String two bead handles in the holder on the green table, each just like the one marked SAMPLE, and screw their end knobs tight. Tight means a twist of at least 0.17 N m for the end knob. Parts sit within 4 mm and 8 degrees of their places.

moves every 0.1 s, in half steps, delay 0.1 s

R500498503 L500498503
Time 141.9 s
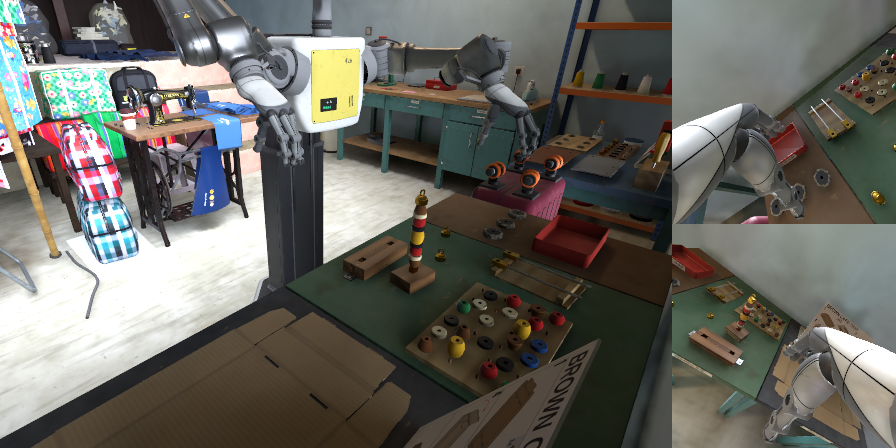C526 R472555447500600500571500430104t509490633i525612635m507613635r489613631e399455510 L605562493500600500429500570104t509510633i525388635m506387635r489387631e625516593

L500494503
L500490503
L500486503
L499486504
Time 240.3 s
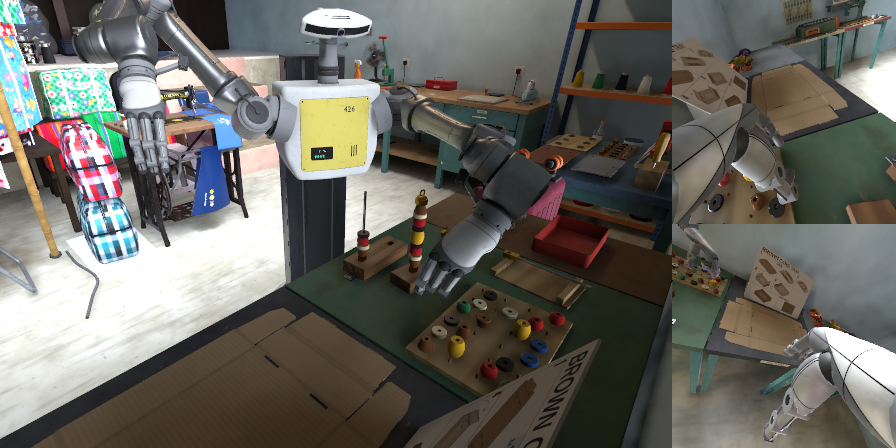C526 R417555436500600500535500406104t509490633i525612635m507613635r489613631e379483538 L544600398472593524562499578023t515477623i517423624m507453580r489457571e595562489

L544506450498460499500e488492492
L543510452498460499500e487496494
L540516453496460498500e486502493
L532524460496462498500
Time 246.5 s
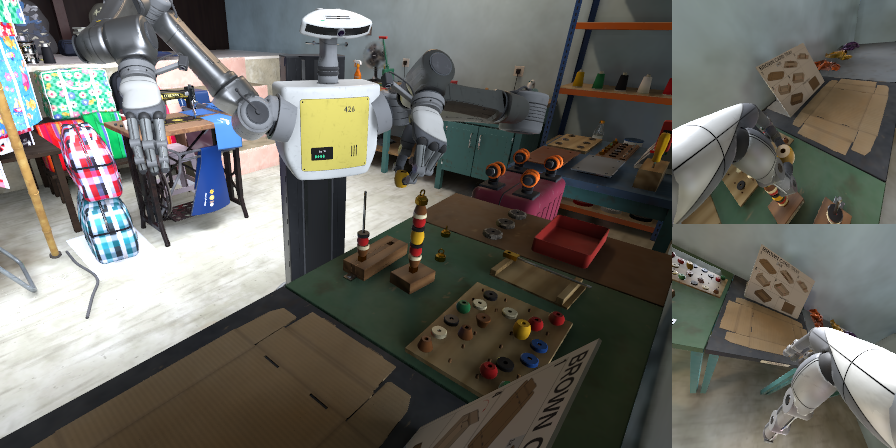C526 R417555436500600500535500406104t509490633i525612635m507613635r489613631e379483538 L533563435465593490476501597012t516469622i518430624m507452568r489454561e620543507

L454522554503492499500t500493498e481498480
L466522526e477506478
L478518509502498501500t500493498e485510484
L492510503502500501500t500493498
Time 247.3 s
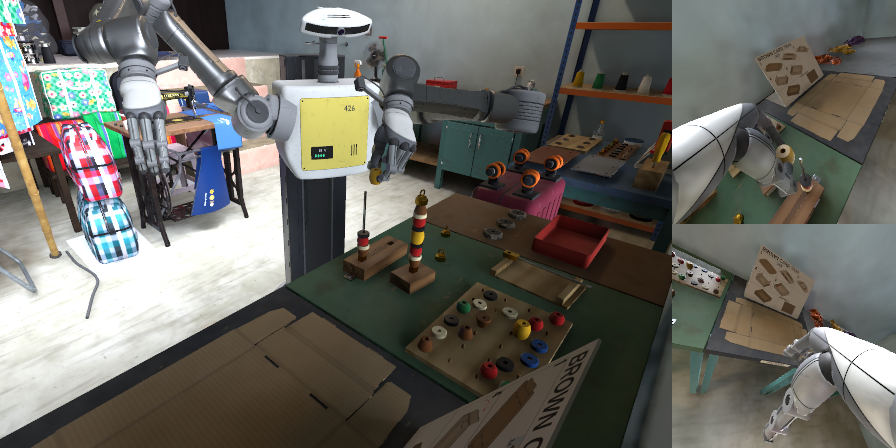C526 R417555436500600500535500406104t509490633i525612635m507613635r489613631e379483538 L523568447466593490470500596012t516469622i518430624m507452568r489454561e616542503

Lt500493498
Lt500493499
Lt500494499
L496498503t500494498
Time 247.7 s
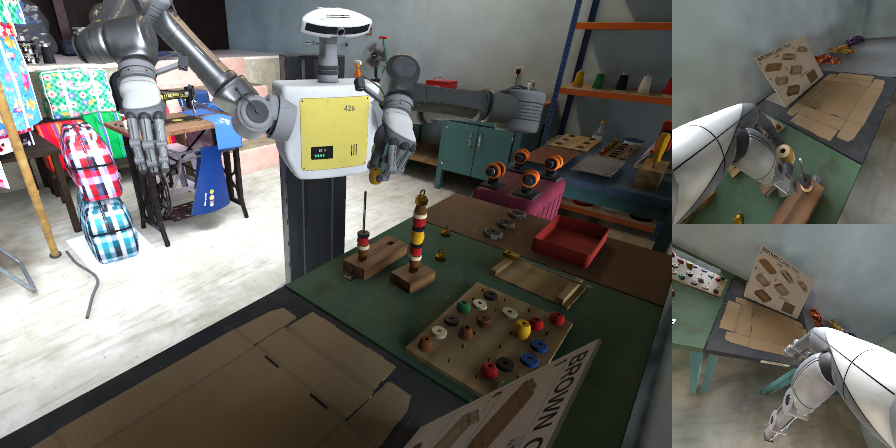C526 R417555436500600500535500406104t509490633i525612635m507613635r489613631e379483538 L523568447466593490470500596012t516469622i518430624m507452568r489454561e616542503

L489498499t500493498
L480502495t500493498
L475506492t500493498
L478510494t500494498
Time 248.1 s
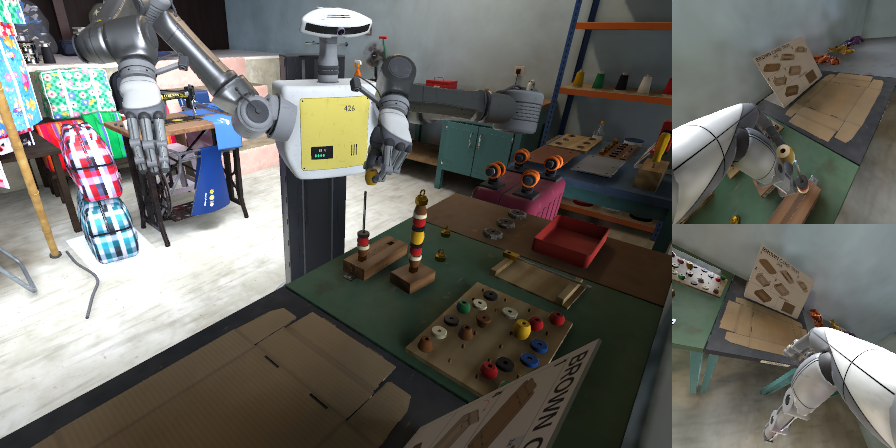C526 R417555436500600500535500406104t509490633i525612635m507613635r489613631e379483538 L521568446466593490470500596012t516469622i518430624m507452568r489454561e614542501

L490512497t500494498
L499510502t500494499
L503504504t500493499
Lt500493499
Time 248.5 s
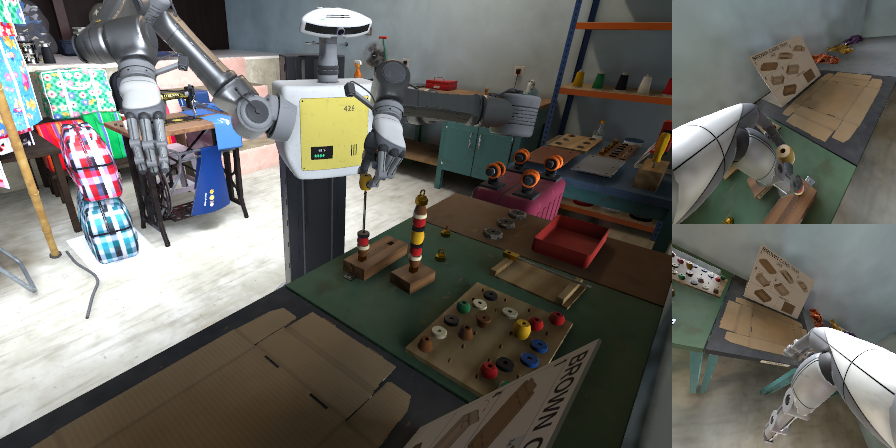C526 R417555436500600500535500406104t509490633i525612635m507613635r489613631e379483538 L518570445466593490470500596012t516469622i518430624m507452568r489454561e611544499

Lt500493498
Lt500493498
Lt500493498
Lt499494498
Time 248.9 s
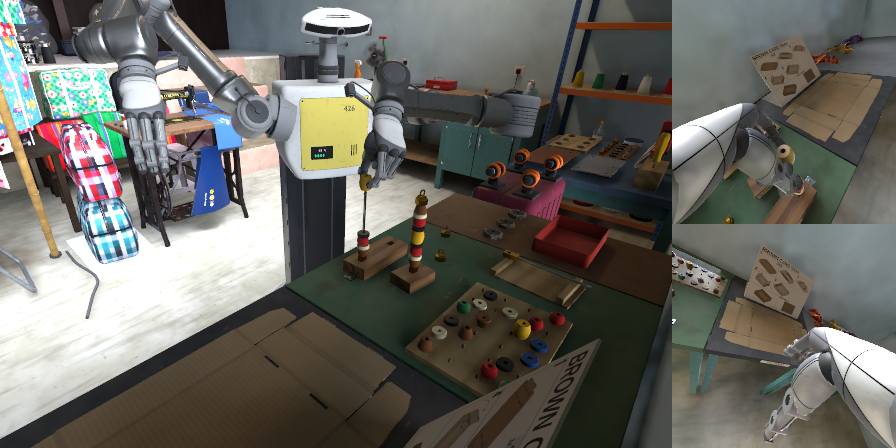C526 R417555436500600500535500406104t509490633i525612635m507613635r489613631e379483538 L518570445466593490470500596012t516469622i518430624m507452568r489454561e612544499

L501500503t499494498
L502502501t499494498
L502504501t499493498
L501506503t499493498
L501512503t499493499
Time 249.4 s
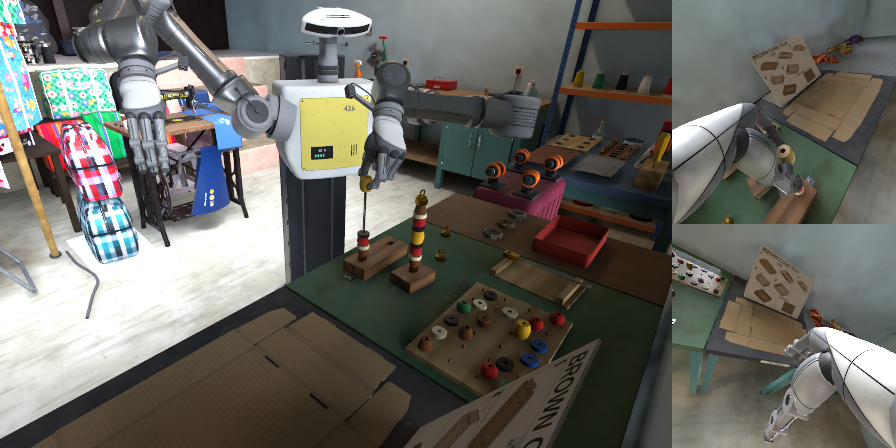C526 R417555436500600500535500406104t509490633i525612635m507613635r489613631e379483538 L518571444466593490470500596012t516469622i518430624m507452568r489454561e612545499

L501518503t499494499
L501536503t499494498
L503558504t499493498
L503576504t499493498
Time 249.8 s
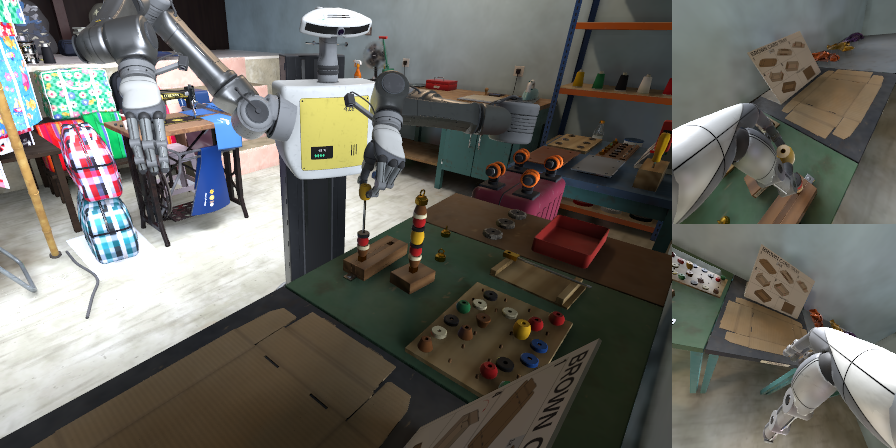C526 R417555436500600500535500406104t509490633i525612635m507613635r489613631e379483538 L518576444466593490470500596012t516470622i518430624m507452568r489454561e612548499

L501584503t499493498e501556503
L501576503t499493498
L501554503t499493498
L501528503t499493498i501507497
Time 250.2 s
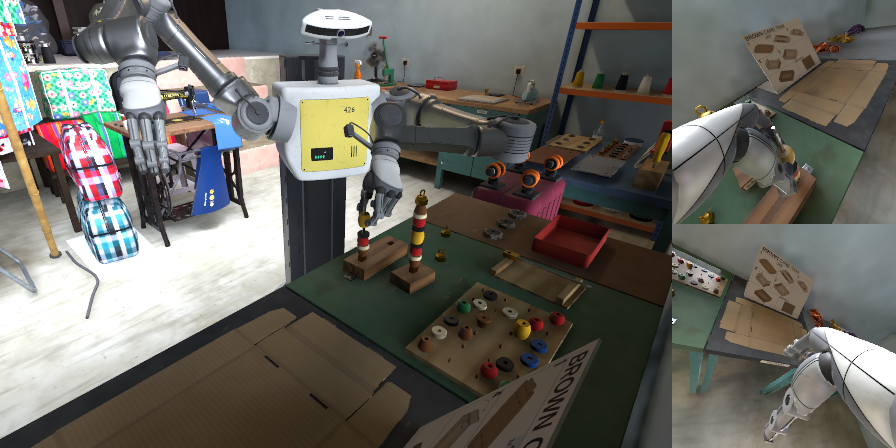C526 R417555436500600500535500406104t509490633i525612635m507613635r489613631e379483538 L518592444466593490471500596012t516469622i518430624m507452568r489454561e612559500

L501510503t499494498
Lt499494498
Lt499493499
L501498503t499493499
